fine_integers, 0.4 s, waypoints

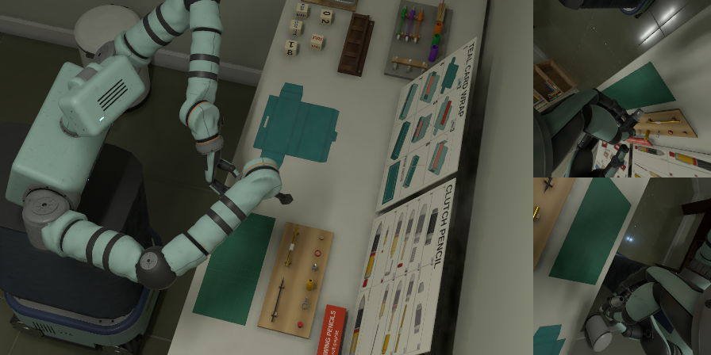R 532 -27 171, -8 71 -70, -62 -58 -53, 25, tips 13 20 105, 18 59 106, 3 59 106. L 521 -6 150, 89 -16 -42, 42 65 64, 10, tips 12 -26 105, 17 -48 105, 3 -48 105. Base. Camera 794 -969 1777, -11 52 -84, 97 24 2
53230,-2667,17120,-22601,7442,4232,2548,1284,2046,10480,1780,5851,10566,337,5856,10581,52116,-577,15013,9346,18032,3890,985,1240,-2563,10473,1746,-4839,10479,318,-4776,10473,0,0,0

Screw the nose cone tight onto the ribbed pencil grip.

53234,-2682,17029,-22797,-3054,206,2573,1211,2003,10478,1779,5770,10560,339,5777,10573,52121,-604,15027,9340,18028,3891,21,1404,-4696,9671,1681,-3584,9946,379,-3929,10060,-4,16,0
